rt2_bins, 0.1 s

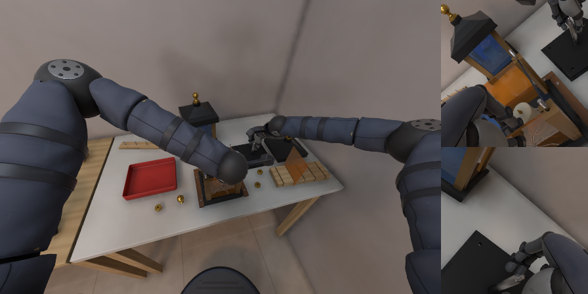R 666 -166 74, 2 0 -100, 96 28 2, 26, tips 14 26 124, 23 67 126, 6 68 125, -10 40 66, -21 39 59. L 431 -11 141, 0 0 -100, -97 -25 0, 0, tips 15 -39 124, 24 -51 126, 6 -51 125, -10 -40 64, -21 -39 58. Base. Head 0 45. Camera 132 0 590, 71 0 -70, 0 -100 0

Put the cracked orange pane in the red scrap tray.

0 128 128 128 128 128 128 185 128 128 128 128 128 128 128 128 128 128 128 128 128 128 128 128 128 131 128 128 128 255 128 128 128 128 128 128 128 128 128 128 128 127 128 128 127 128 128 128 128 128
